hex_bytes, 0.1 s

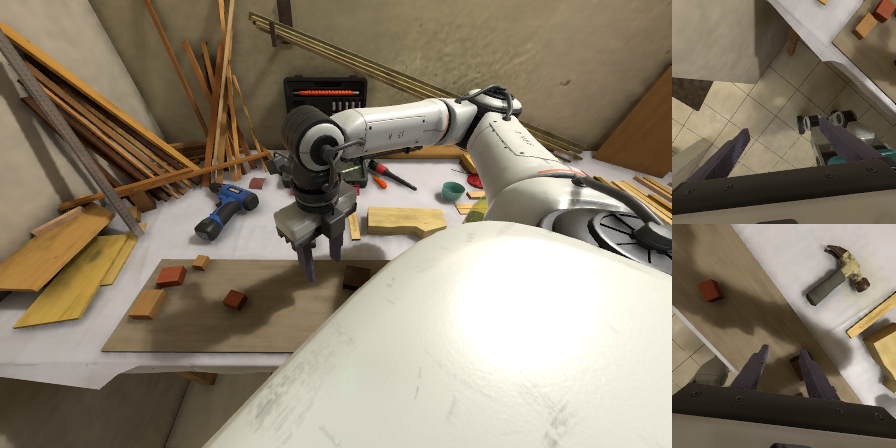R -27 377 259, 0 100 0, 73 0 69, 57. L -415 236 -144, 0 100 1, 68 0 73, 128. Base. Camera 461, 0 71 70, 100 0 0

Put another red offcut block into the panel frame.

84E7AA7FF8008008398E5800800800800800800000800800800
